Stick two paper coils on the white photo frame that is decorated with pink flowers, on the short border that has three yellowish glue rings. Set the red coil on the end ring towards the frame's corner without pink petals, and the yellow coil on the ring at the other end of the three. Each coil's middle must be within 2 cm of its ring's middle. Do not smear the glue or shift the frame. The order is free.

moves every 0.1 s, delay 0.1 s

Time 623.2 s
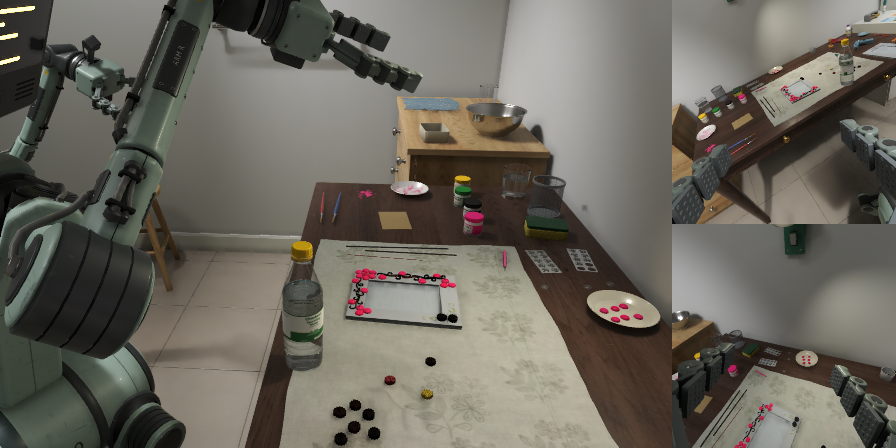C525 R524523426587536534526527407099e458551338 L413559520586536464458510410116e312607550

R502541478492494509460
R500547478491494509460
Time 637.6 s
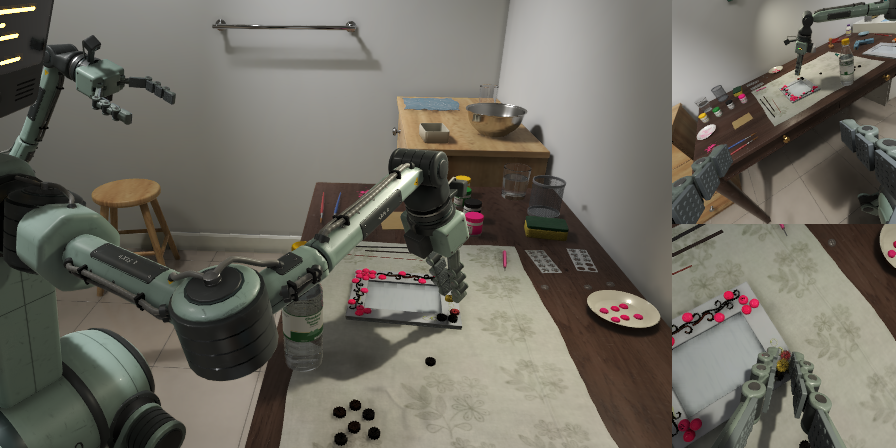C525 R552612440531591527566500425015e482570357 L413560520586537464458511410116e312607550

R506508517500496499500
R503505508500498499500
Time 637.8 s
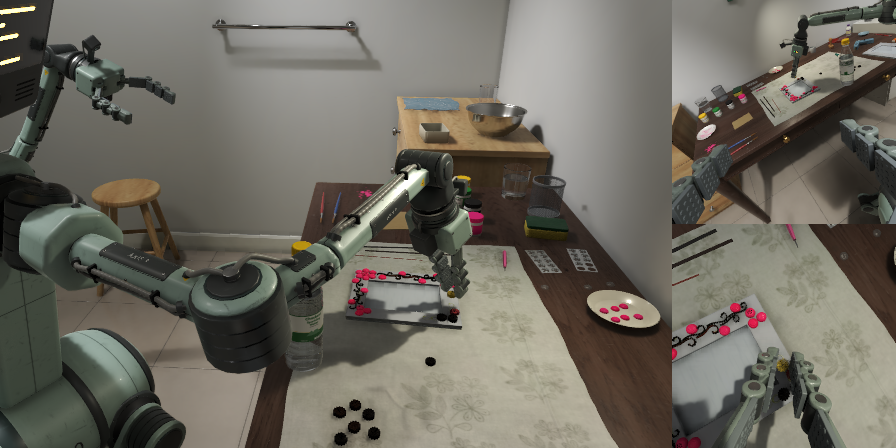C525 R554613443530591528568500427015e483571359 L413560520586537464458511410116e312607550

hold
R500500499
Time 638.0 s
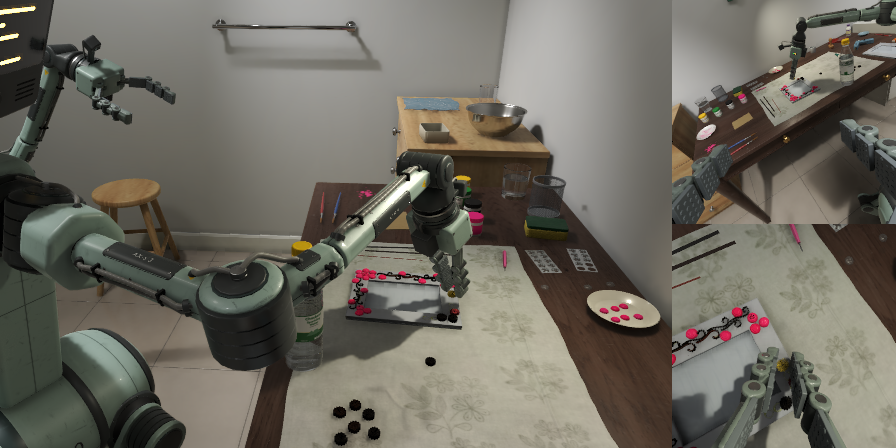C525 R554614445531591529569500427015e484571361 L413560520586537464458511410116e312607550

hold
hold
R500502500
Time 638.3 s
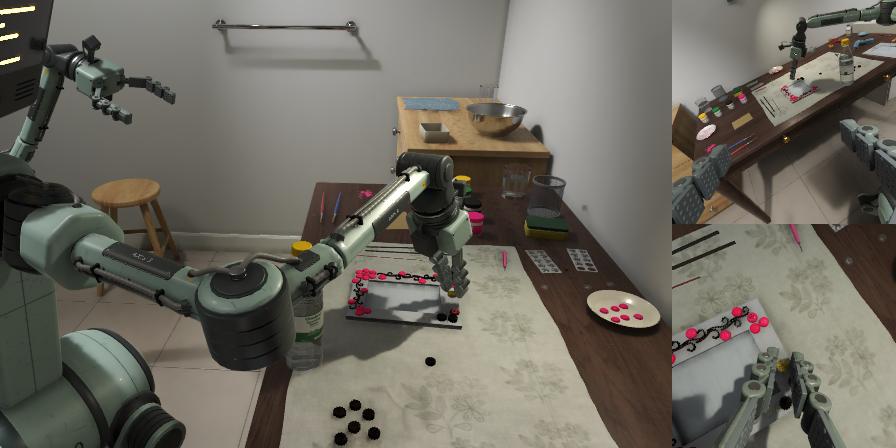C525 R554614445531591529569500427015e484571360 L413560520586536464458510410116e312607550

R500505500
R500506500
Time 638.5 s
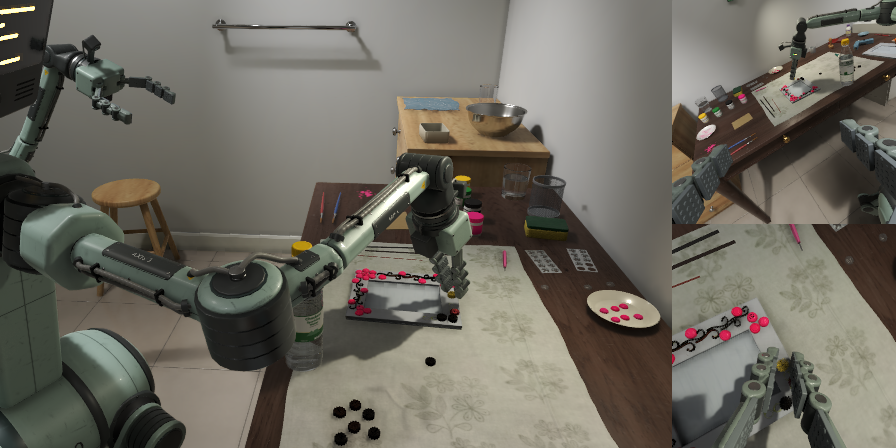C525 R554615445531591529569500427015e484571360 L413560520586536464458510410116e312607550

R500505500
R500505500
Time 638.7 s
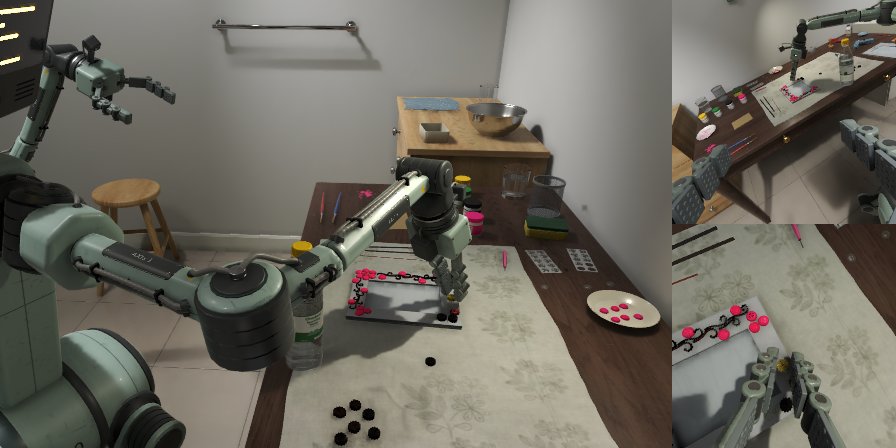C525 R554616445531591529569500427015e484571360 L413560520586536464458510410116e312607550

R500506500
R500504500
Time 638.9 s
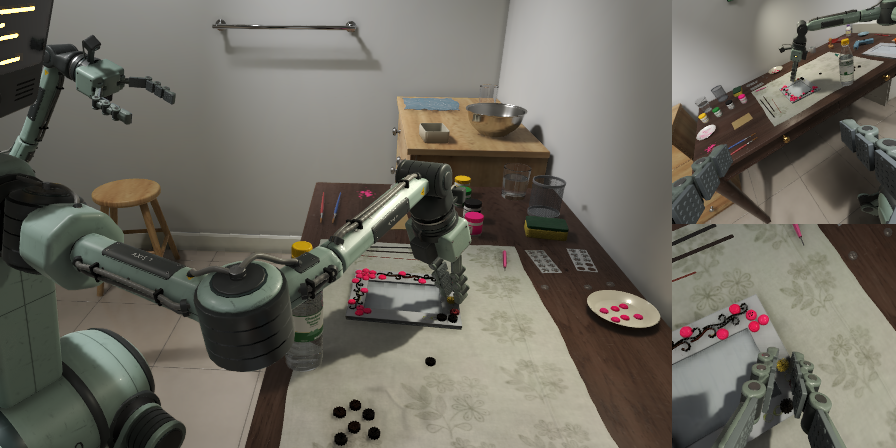C525 R554617445531591529569500427015e484571360 L413560520586536464458510410116e312607550

R500503500
hold
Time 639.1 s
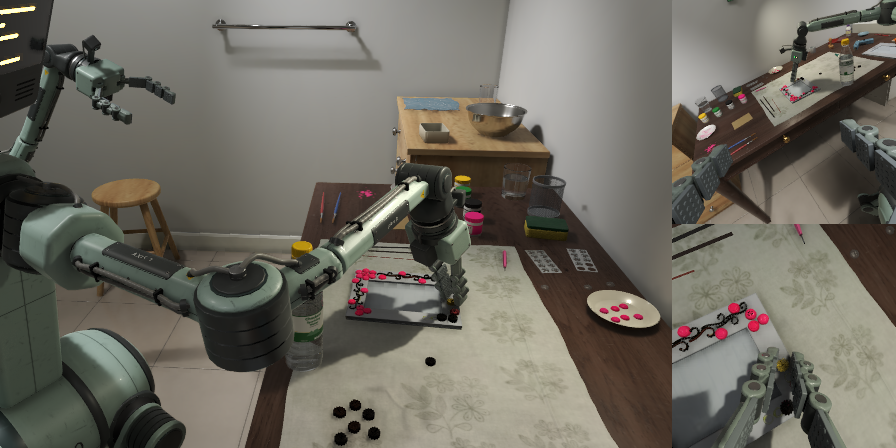C525 R554618445531591529569500427015e484571360 L413560520586536464458510410116e312607550

hold
hold
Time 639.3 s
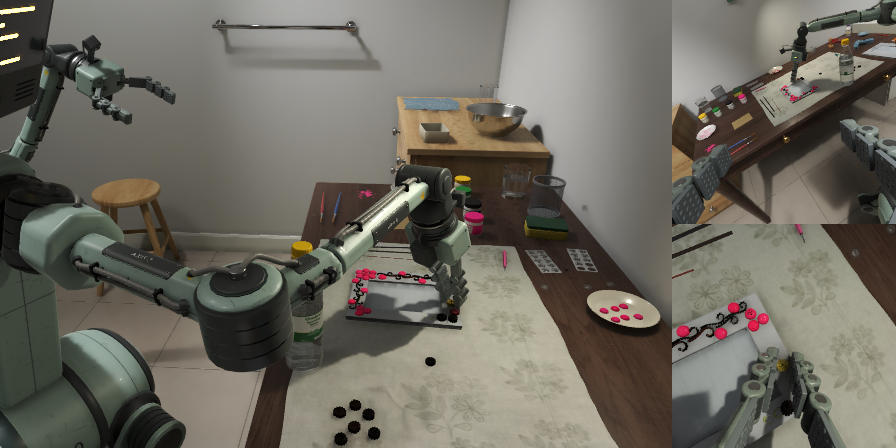C525 R554618445531591529569500427015e484571360 L413560520586536464458510410116e312607550

R500500500500500500507
hold
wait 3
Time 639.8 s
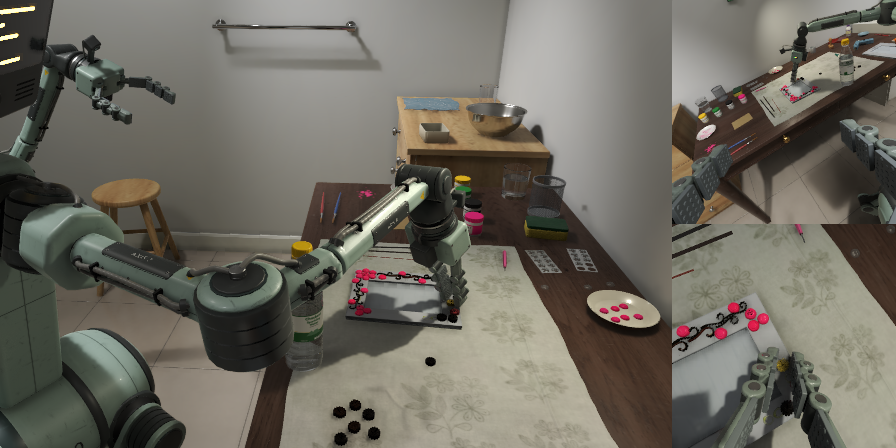C525 R554618445531591529569500427016e484571360 L413560520586536464458510410116e312607550

hold
hold
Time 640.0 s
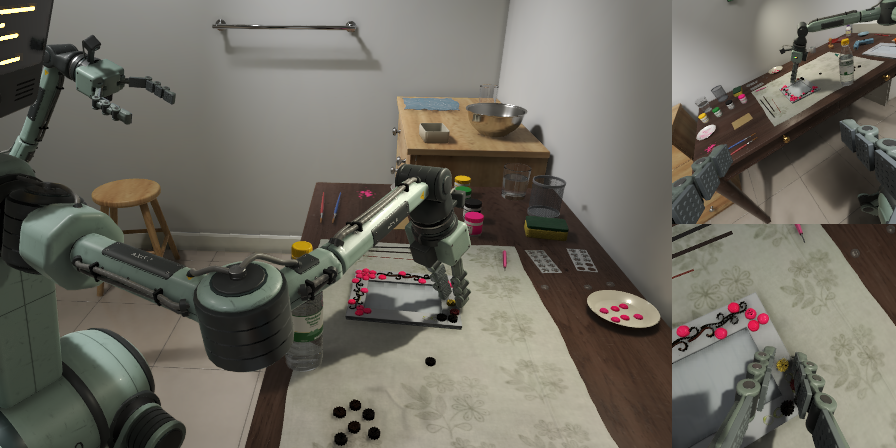C525 R554618445531591529569500427022e484571360 L413560520586536464458510410116e312607550

hold
R500493500
R500486500500500500509
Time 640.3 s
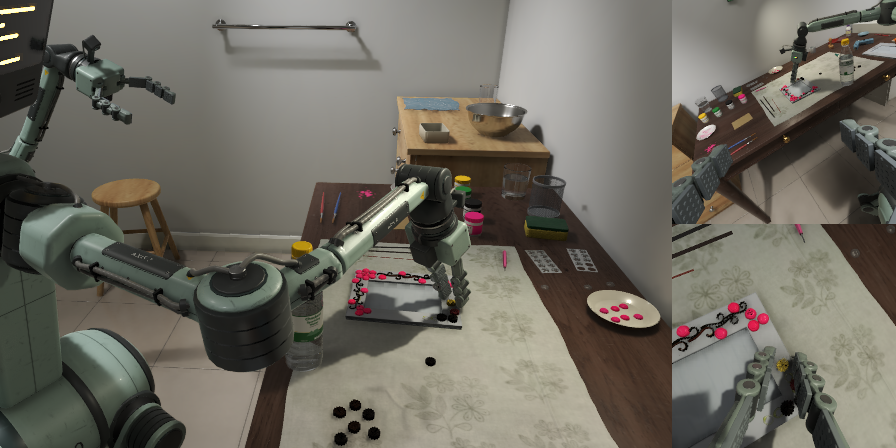C525 R554618445531591529569500427022e484571360 L413560520586537464458510410116e312607550

R499480499
R497475497500500501538
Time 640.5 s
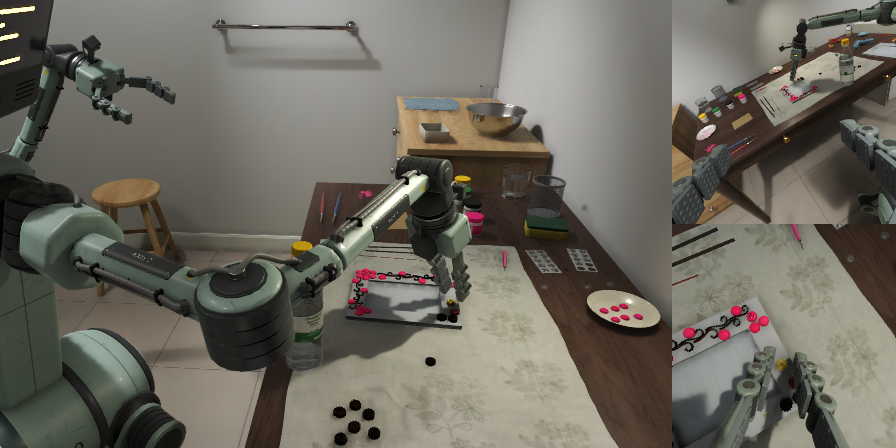C525 R554614445531591529569500427022e484571360 L413560520586536464458510410116e312607550

R494468494
R490465491
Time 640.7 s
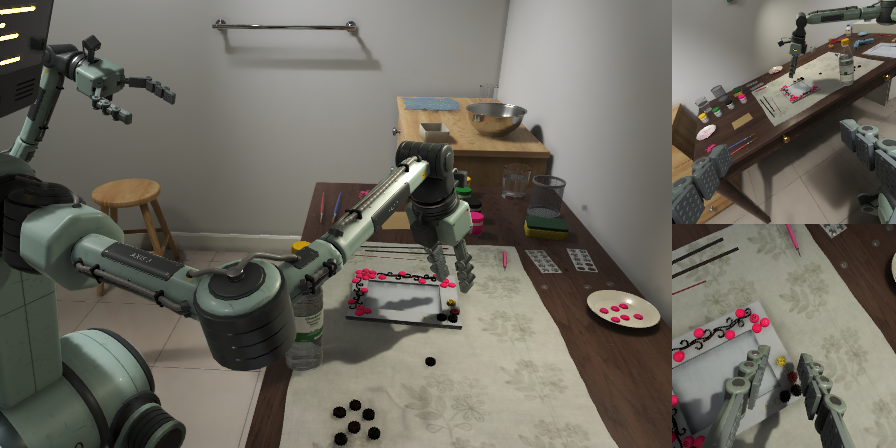C525 R553608444530591529569500427041e484571360 L413560520586537464458510410116e312607550

R487467488
R486473487
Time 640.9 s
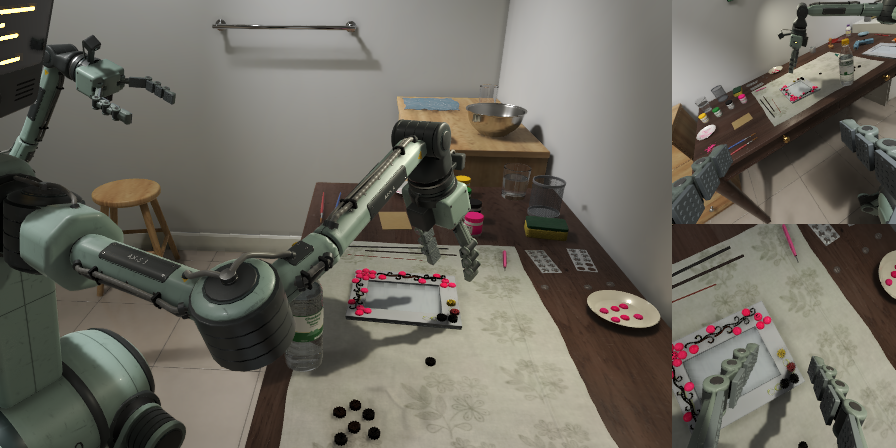C525 R551600441530591529569500427060e484570359 L413560520586536464458510410116e312607550

R488480490
R492486492
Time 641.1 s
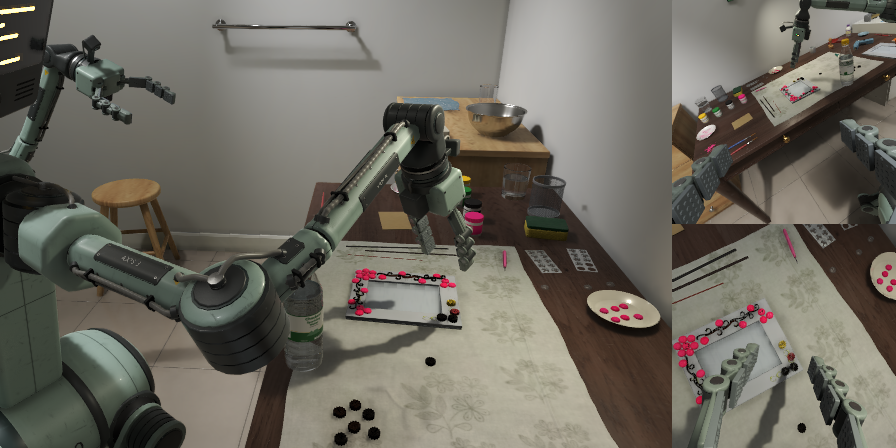C525 R548594439530591529569500427060e482570357 L413559520586536464458510410116e312607550

R496493496
hold
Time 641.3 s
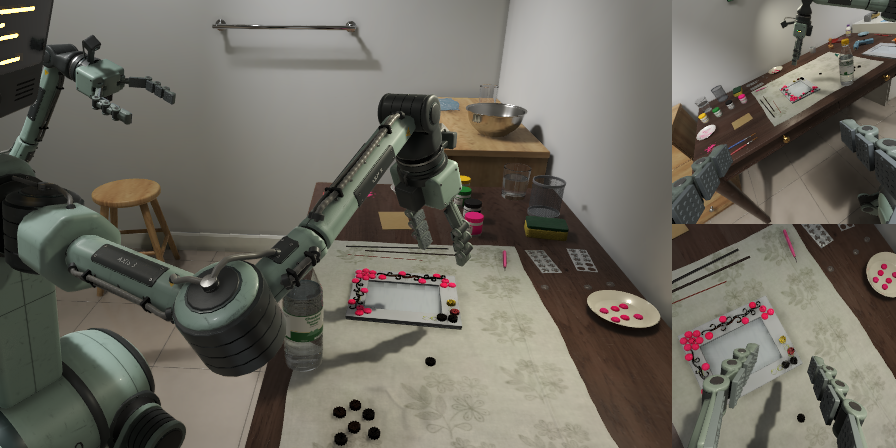C525 R546592437530591529569500427060e481569356 L413560520586536464458510410116e312607550

hold
hold
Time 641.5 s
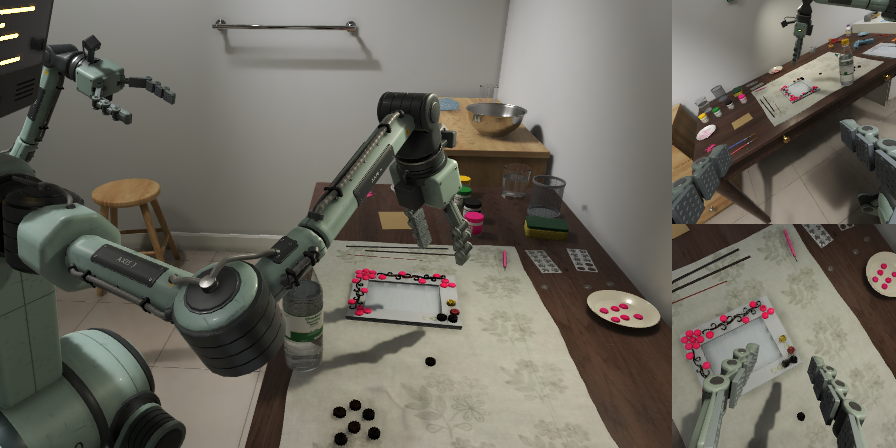C525 R546592437530591529569500427060e481569356 L413560520586536464458510410116e312607550

hold
hold
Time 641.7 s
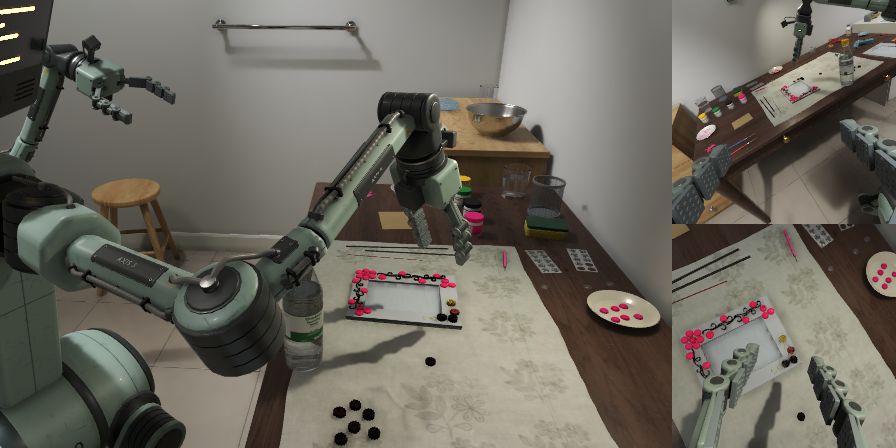C525 R546592437530591529569500427060e481569356 L413560520586536464458510410116e312607550

hold
hold
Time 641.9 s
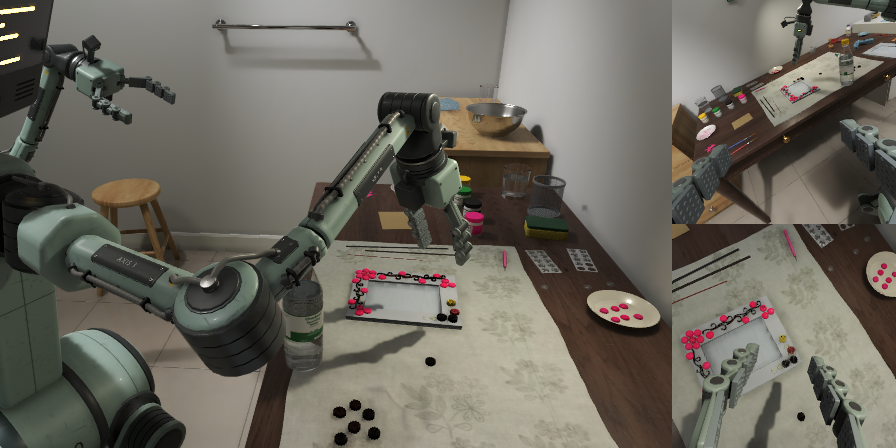C525 R546592437530591529569500427060e481569356 L413560520586536464458510410116e312607550

hold
hold
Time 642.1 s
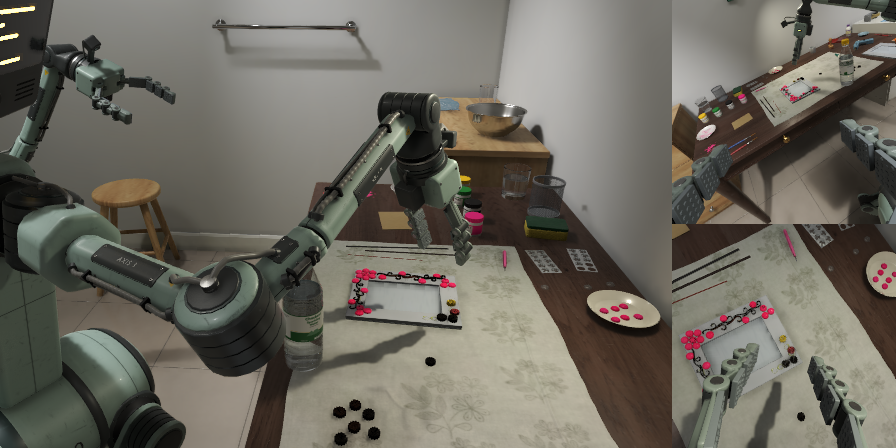C525 R546592437530591529569500427060e481569356 L413560520586536464458510410116e312607550

done
